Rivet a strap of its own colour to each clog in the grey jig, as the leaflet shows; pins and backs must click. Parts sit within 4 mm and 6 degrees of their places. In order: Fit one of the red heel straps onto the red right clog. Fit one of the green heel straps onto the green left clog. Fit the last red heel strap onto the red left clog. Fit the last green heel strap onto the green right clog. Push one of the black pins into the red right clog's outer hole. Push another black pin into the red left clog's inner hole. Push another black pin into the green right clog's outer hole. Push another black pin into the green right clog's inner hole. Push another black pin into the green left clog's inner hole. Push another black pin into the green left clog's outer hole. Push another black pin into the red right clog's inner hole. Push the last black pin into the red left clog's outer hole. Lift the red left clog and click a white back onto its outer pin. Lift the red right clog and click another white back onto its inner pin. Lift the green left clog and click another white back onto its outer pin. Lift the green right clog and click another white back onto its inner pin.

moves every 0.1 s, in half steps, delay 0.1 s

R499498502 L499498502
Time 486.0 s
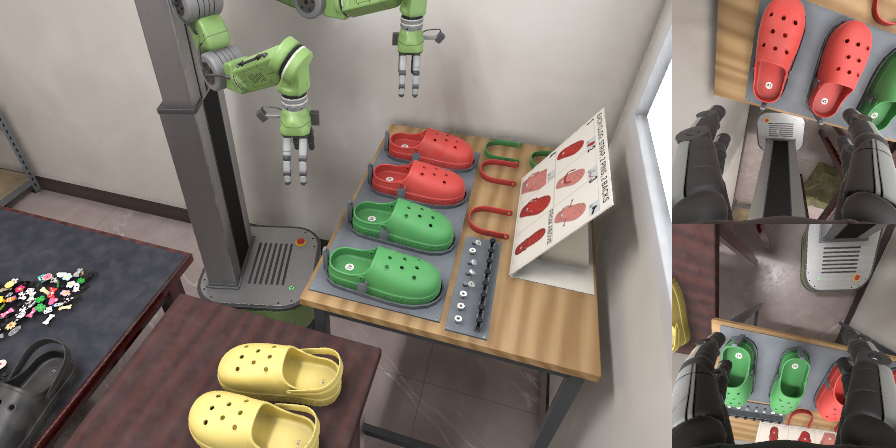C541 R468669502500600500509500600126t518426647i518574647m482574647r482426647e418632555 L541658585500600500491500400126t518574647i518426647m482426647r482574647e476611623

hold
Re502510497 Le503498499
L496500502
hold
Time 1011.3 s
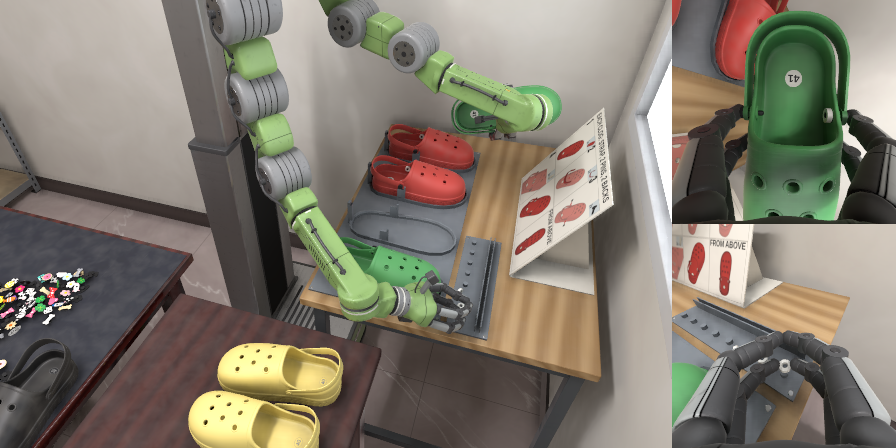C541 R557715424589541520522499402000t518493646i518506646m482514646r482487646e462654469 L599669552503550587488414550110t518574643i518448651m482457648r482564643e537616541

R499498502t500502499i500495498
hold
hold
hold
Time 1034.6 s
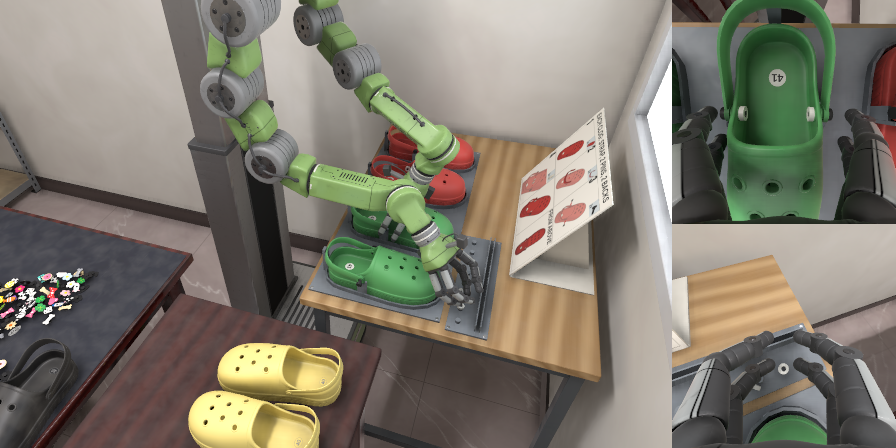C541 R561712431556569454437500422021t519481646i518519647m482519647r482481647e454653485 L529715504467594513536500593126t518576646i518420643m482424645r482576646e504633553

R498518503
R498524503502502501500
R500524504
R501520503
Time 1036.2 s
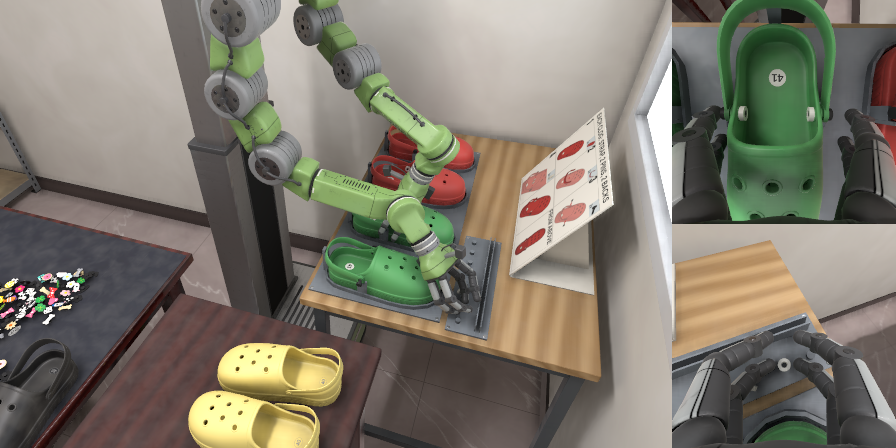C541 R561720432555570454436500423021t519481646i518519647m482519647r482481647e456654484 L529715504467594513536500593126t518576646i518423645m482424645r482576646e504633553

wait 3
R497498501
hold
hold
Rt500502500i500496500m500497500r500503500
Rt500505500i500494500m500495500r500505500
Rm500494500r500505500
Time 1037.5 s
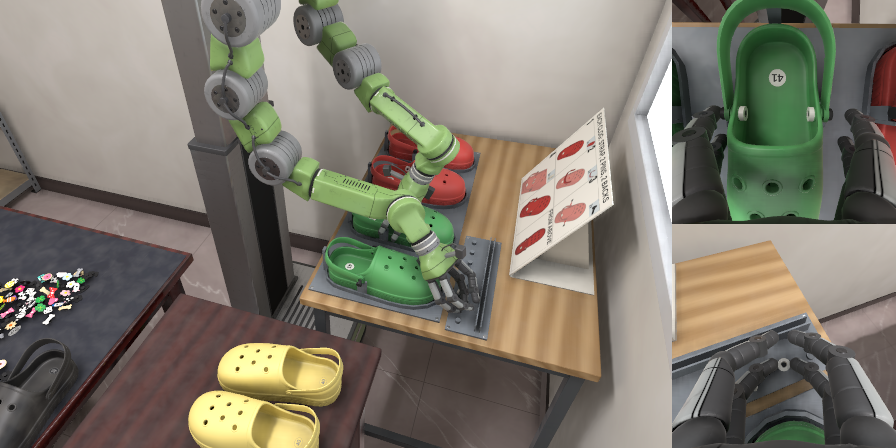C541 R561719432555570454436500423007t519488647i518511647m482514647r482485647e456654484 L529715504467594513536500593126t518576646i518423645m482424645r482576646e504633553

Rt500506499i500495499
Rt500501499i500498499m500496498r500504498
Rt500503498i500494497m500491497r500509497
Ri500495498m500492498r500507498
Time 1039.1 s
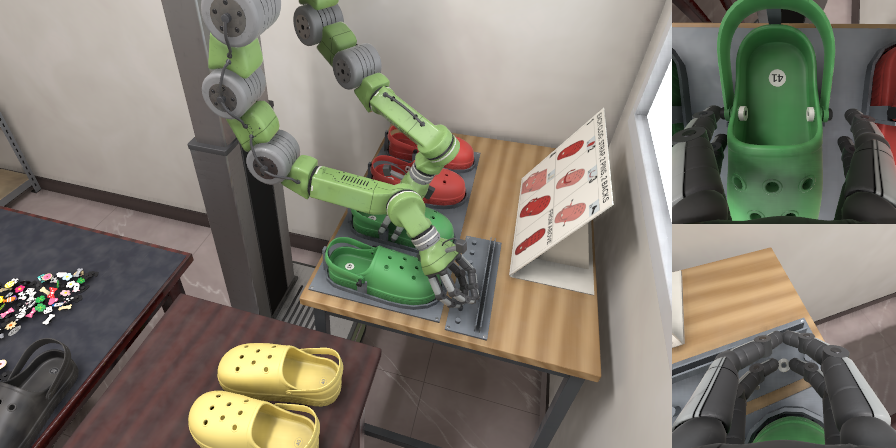C541 R561714431555570454436500423000t519492646i518505646m482513646r482486647e455653484 L529715504467594513536500593126t518576646i518423645m482424645r482576646e504632554

R475440444503502499500 L497470501
R469430426 L497464498
R465422413 L496458495502500501500t500503498i500497499m500497499r500503498
R462422406502502501500 L488452484508500502500t500508495i500493496m500492496r500508495
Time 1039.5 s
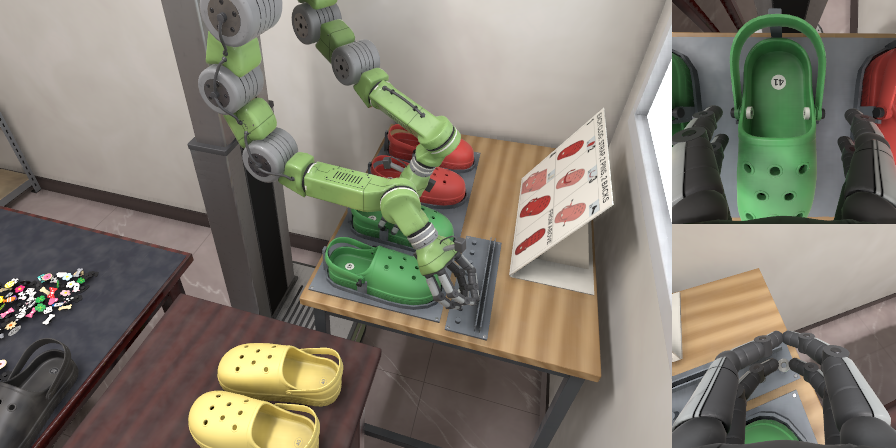C541 R556702419555570455436501423000t519492646i518505646m482513646r482486647e454652484 L528709503467594512535500594126t518576646i518423645m482424645r482576646e503630554

R460422405 L480446467513500505500r500508495
R459420407501504498500 L471436446517500507500e519462439
R459424411 L464428431518498508500m500497498e521464424
R462432422 L463424416515498506500e518462416
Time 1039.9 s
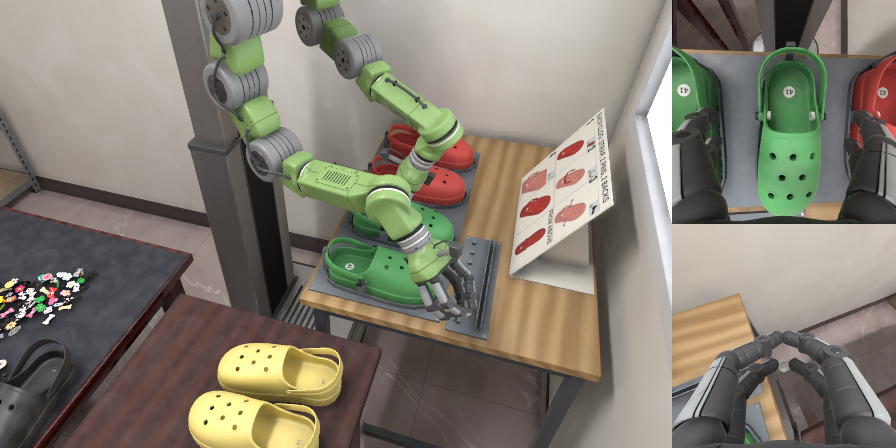C541 R548685399555571455435503424000t519492646i518505646m482513646r482486647e457649479 L525697497464591520535493593126t518583641i518417642m482417642r482583641e505623547

R467442437498502499500e510492478 L465424408509498505500e514462416
R474458457e506494485 L469434401498498499500e506470425
R483472474 L470446400487500495500
R493484489 L471462407481500493500
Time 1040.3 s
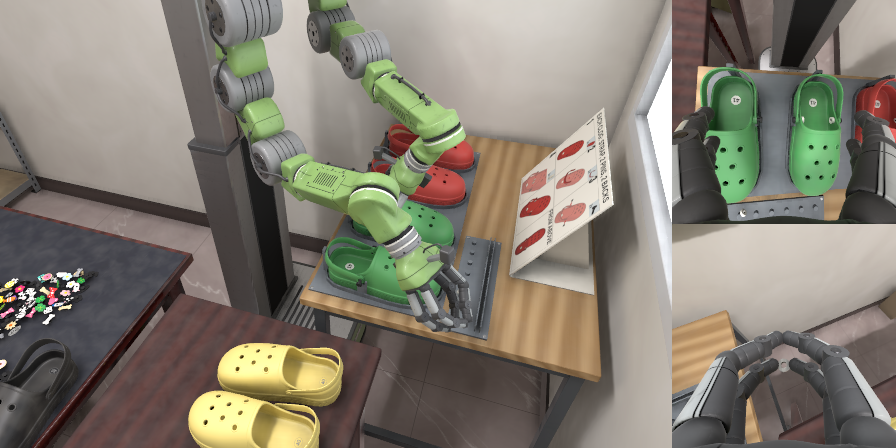C541 R541674385555570454434503425000t519492646i518505646m482513646r482486647e460647473 L518682477462589526535488593126t518584641i518417641m482416641r482584641e507615530

R498492499 L474478421479500492500
L480490442483500493500
L487496462489500496500
L494500483492498498500
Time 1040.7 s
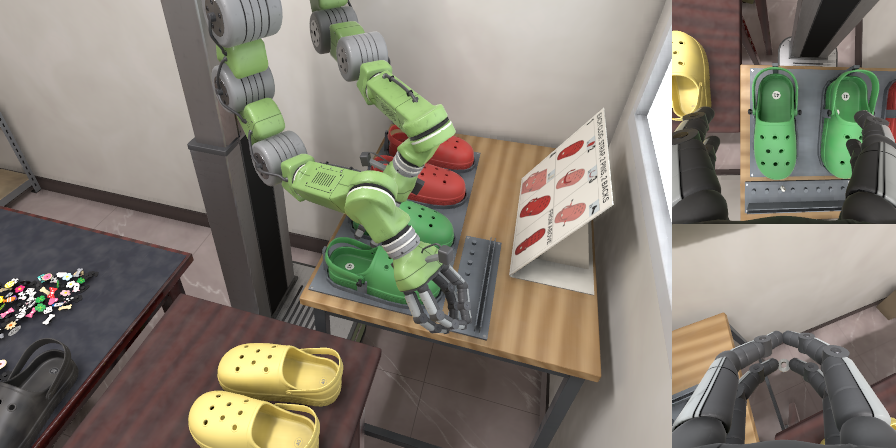C541 R541672383555570454434503425000t519492646i518505646m482513646r482486647e461646472 L512676459467593515535497594126t518584641i518417641m482416641r482584641e505613522

hold
hold
hold
hold
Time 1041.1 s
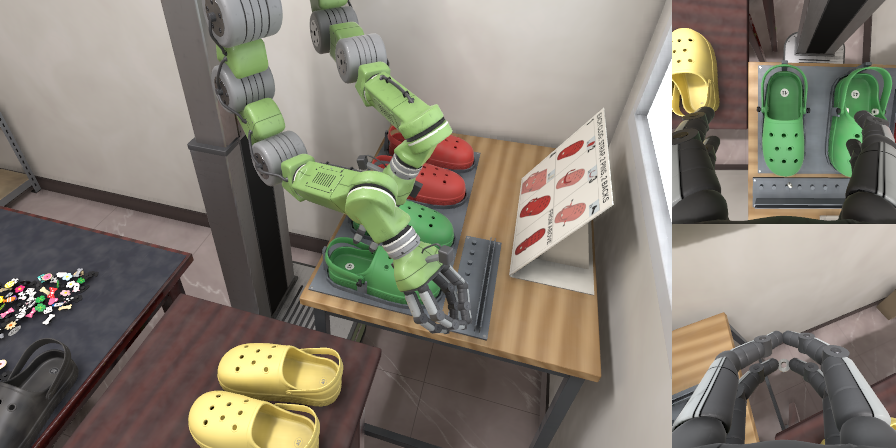C541 R541672383555570454434503425000t519492646i518505646m482513646r482486647e461646472 L512677456468594512534500594126t518584641i518417641m482416641r482584641e505614521

hold
L498498503
hold
L500498504
L500498504
hold
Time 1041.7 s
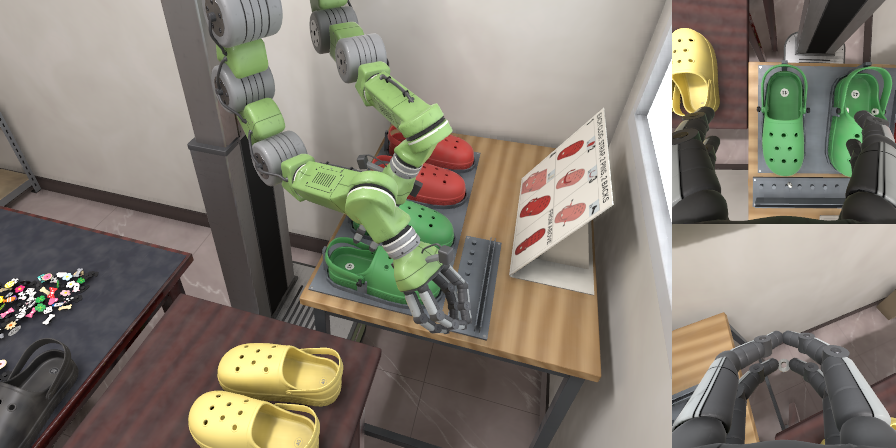C541 R541672383555570454434503425000t519492646i518505646m482513646r482486647e461646472 L512676456468594512534500594126t518584641i518417641m482416641r482584641e505614522

hold
R498502503 L498504503
R498516503e501516498 L498516503e502516497
R499532502e501534498 L499532502e502532497
R499544502e502548497 L499546502e502546497
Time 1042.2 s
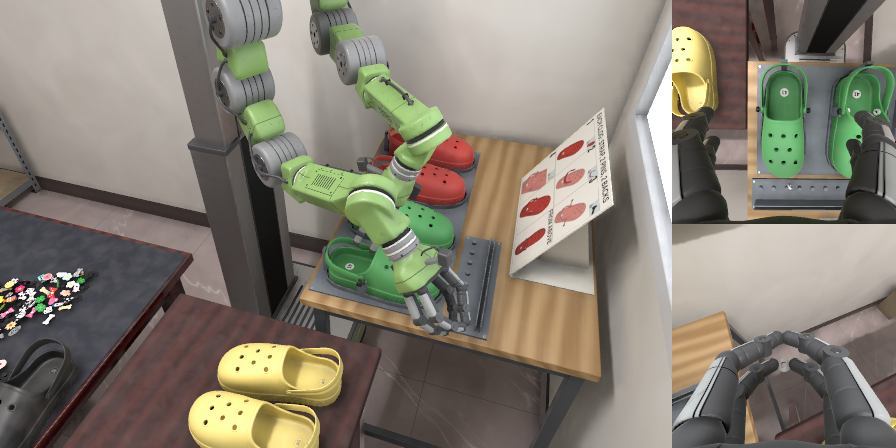C541 R540675383555570454434503425000t519492646i518505646m482513646r482486647e461647472 L512679457468594512534500594126t518584641i518417641m482416641r482584641e505615522

R499548502e501550498 L499550502e501550498
R499548502e501548498 L499548502e501548498
R499538502e502544497 L498540503e501544498
R498522503e502530497 L498524503e501528498
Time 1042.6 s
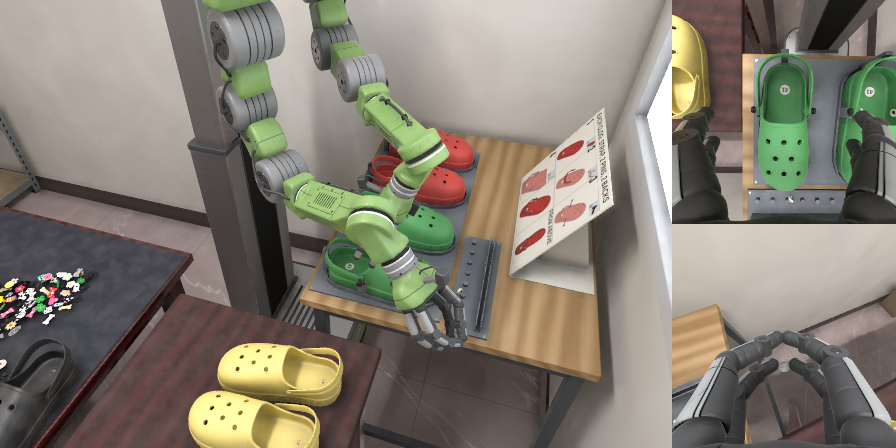C541 R541685383555570454434503425000t519492646i518505646m482513646r482486647e461657472 L512690456468594512534500594126t518584641i518417641m482416641r482584641e505626521

hold
hold
hold
R499500502
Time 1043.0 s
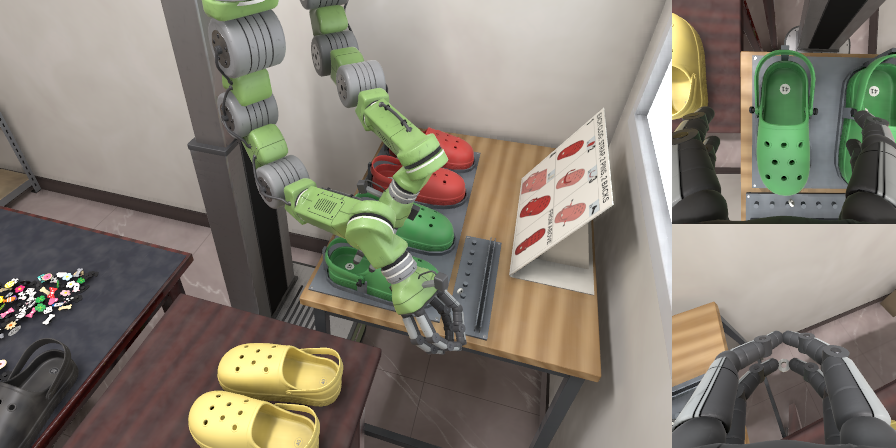C541 R540687383555570454434503425000t519492646i518505646m482513646r482486647e461661472 L512692456468594512534500594126t518584641i518417641m482416641r482584641e505629522

hold
L501504503
L499514502
L498522503
L498524503500502500500
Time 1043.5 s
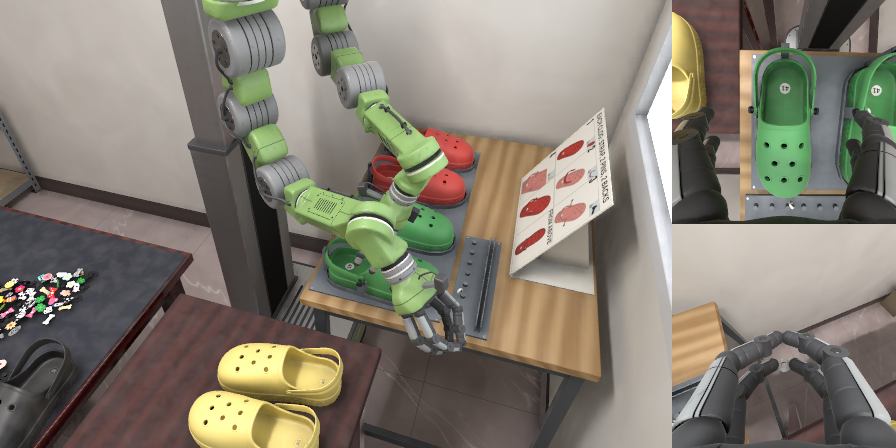C541 R541687383555570454434503425000t519492646i518505646m482513646r482486647e461661472 L512694456468594512534500594126t518584641i518417641m482416641r482584641e505630521

L501518503
L499508502
hold
hold
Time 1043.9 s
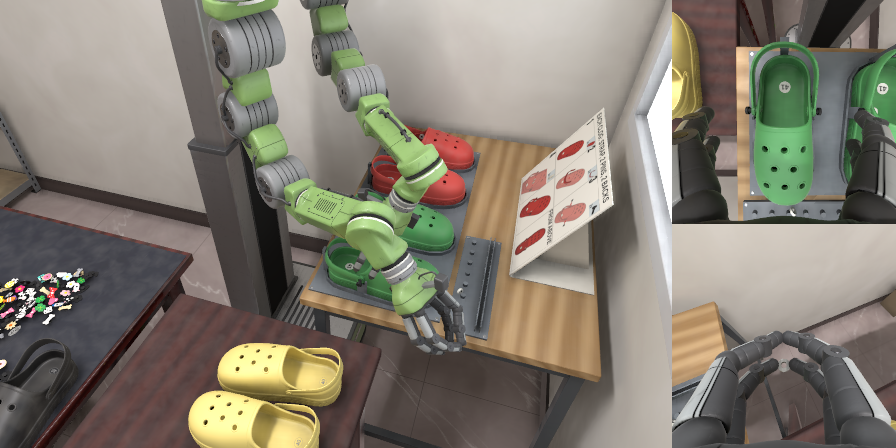C541 R541687383555570454434503425000t519492646i518505646m482513646r482486647e461661472 L512698456468594512535500594126t518584641i518417641m482416641r482584641e505632521

L498510503
L498524503
L499536502497500501500
L499540502497498501500
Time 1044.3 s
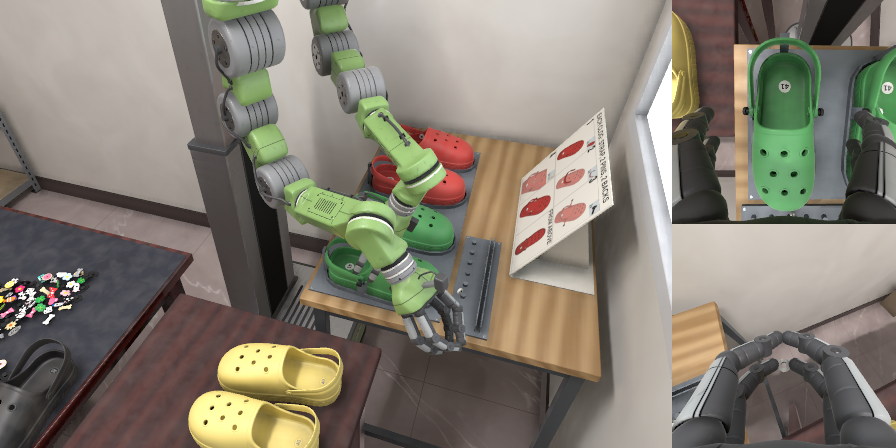C541 R540687383555570454434503425000t519492646i518505646m482513646r482486647e461661472 L512701456468594512535500594126t518584641i518417641m482416641r482584641e505633521

L500542504
L498538503
L498534503
L499528502
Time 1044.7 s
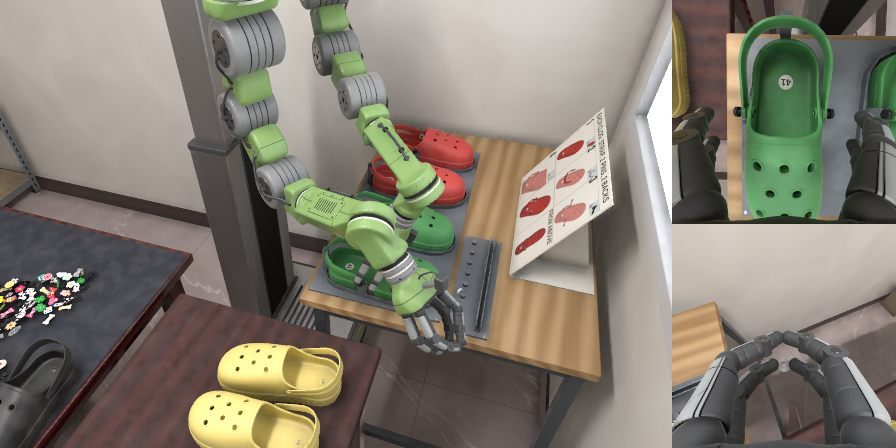C541 R541687383555570454434503425000t519492646i518505646m482513646r482486647e461661472 L512710457467594511534501594126t518584641i518417641m482416641r482584641e505636521

L499522502
L498518503
L498514503
L499506502
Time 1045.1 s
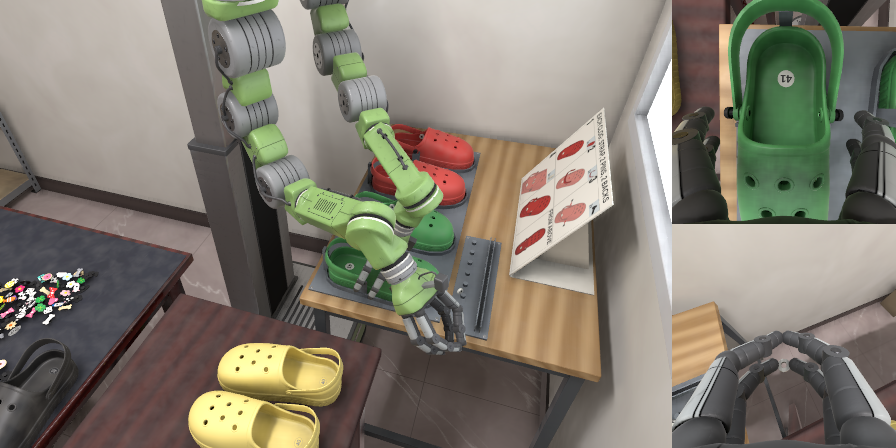C541 R540687383555570454434503425000t519492646i518505646m482513646r482486647e461661472 L512715457467594511534500594126t518584641i518417641m482416641r482584641e506638520

hold
hold
Lt500496503i500504502m500504502r500498501
Lt500493504i500506503m500506503r500493504
Lr500490506
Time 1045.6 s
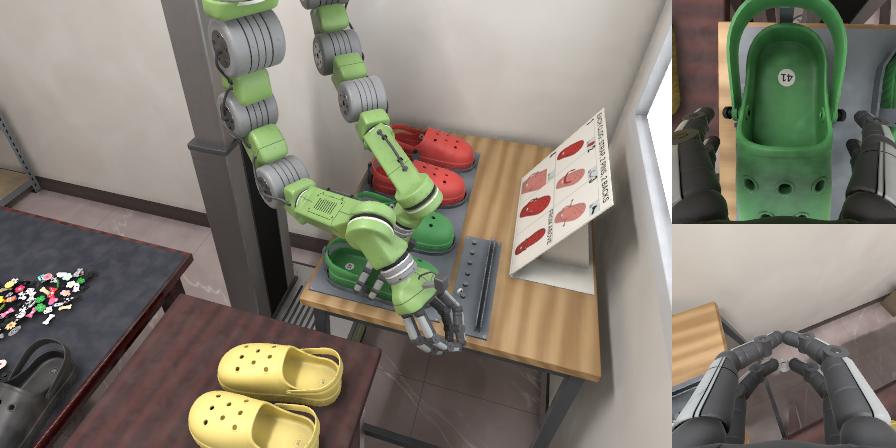C541 R540687383555570454434503425000t519492646i518505646m482513646r482486647e461661472 L512716456467594511534501594126t518583641i518417641m482416641r482584641e506638520

Lt500496502i500504502m500504502r500492505
Lt500498501i500503502m500503502r500497502
Li500503502r500498501
Lt500498501i500503502m500502502
